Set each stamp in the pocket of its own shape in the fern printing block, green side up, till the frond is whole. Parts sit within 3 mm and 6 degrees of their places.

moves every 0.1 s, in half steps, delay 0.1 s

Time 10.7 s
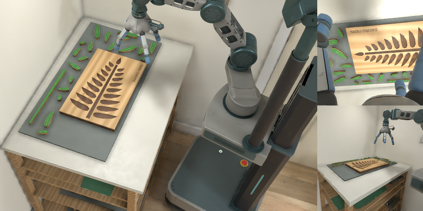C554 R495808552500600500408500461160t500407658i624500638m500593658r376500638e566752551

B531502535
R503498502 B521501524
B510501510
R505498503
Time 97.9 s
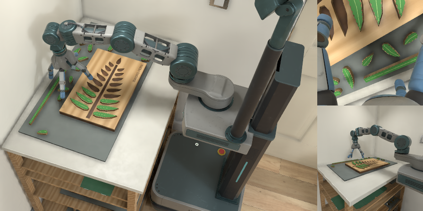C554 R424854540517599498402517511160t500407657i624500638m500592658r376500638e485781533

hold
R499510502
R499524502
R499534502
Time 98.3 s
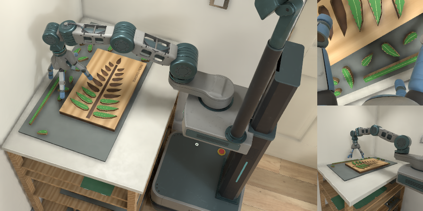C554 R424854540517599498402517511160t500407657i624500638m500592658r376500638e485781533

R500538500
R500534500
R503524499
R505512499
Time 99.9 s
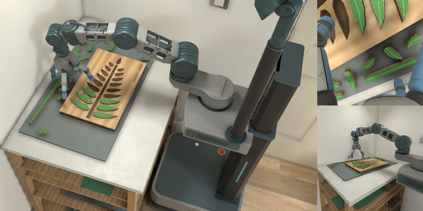C554 R427854540515599498402515512154t500414658i624500638m500587658r376500638e488776534

R493504570504522521500t500511500m500489500
R488506577503524523500t500511500m500489500
R484506570501522522500t500511500m500489500
R481506554501516517500t500511500m500489500
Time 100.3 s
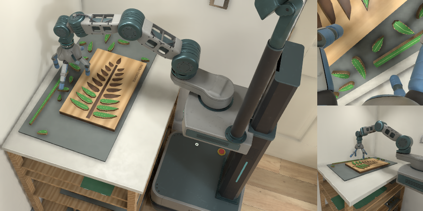C554 R425855554501600500404501527125t500429658i624500638m500573658r376500638e492771542

R483506536501510510500t500511500m500489500
R488504516t500511500m500489500
Rt500512500m500489500
Rt500512500m500488500
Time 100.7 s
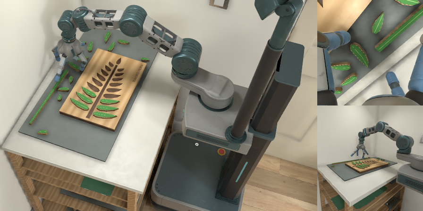C554 R421856562493600500407494535094t500445658i624500638m500558658r376500638e493771546

R500500500499500502500t500512500m500488500
Rt500513500m500488500
Rt500513500m500487500
Rt500513500m500487500
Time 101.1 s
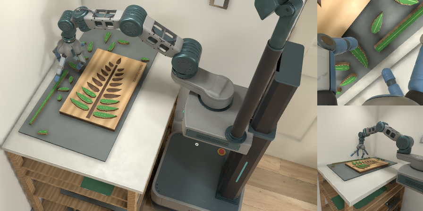C554 R421856562493600500407493535067t500459658i624500638m500546658r376500638e493771547

Rt500513500m500487500
Rt500513500m500487500
Rt500506499m500487499
Rt500503499m500497499
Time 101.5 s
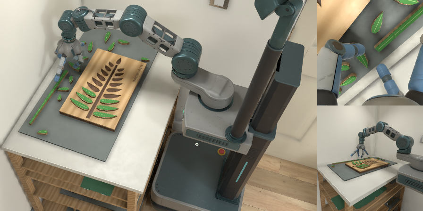C554 R421856562493600500407493535035t500476658i624500638m500530658r376500638e493771547

Rt500509496i498500501m500489495r502500501
Rt500502500i500500499m500496500r500500499
Rt500506497i498500502m500488495r502500502
Rt500512493i496500503m500479489r504500503
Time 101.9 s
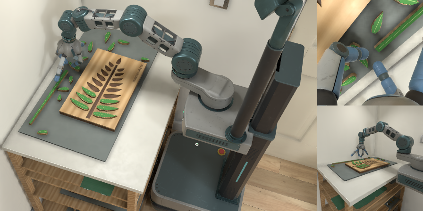C554 R421856562493600500407493535017t500484656i623500639m500519655r377500639e493771547

R499498497t500501500i501500500m500499500r499500500
R491494476t500492504m500510505
R480490448t500496502i501500500m500504503r499500500
R465494411t500495503i501500499m500506504r499500499
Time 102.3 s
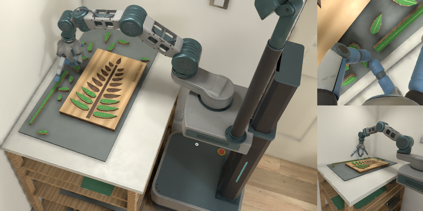C554 R420856561493600500407493535009t500485655i623500639m500513654r377500639e493771546

R455498389t500497502
R453502380
R455502389
R459506417
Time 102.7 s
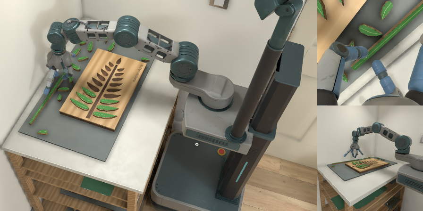C554 R412855539493600500407493535019t500481658i624500639m500518657r377500639e487776533

R467508447
R481506477
R492502493
hold
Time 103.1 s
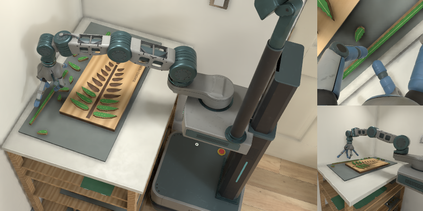C554 R405856526493600500407493535019t500481658i624500638m500519657r376500639e482786524

hold
R492518498
R488536497
R489548498
